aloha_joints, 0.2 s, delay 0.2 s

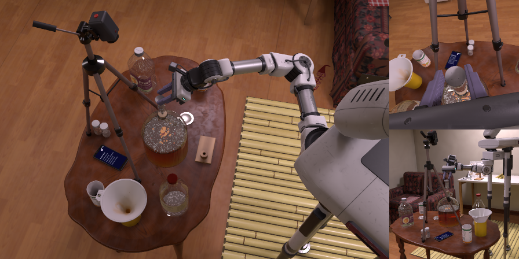R joints 42 93 -70 112 -98 61 23, 775 230 403, 49 59 -64, 78 -63 1, 35. Torso joints 668. Base. Camera 47 707 1639, 38 -33 -86, -66 -75 0
[0.735, 1.630, -1.216, 1.954, -1.707, 1.064, 0.405, 0.32, 0.668, 0.000, 0.000, 0.000]

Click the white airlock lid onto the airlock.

[0.739, 1.624, -1.222, 1.960, -1.713, 1.061, 0.405, 0.23, 0.668, 0.000, 0.000, 0.000]
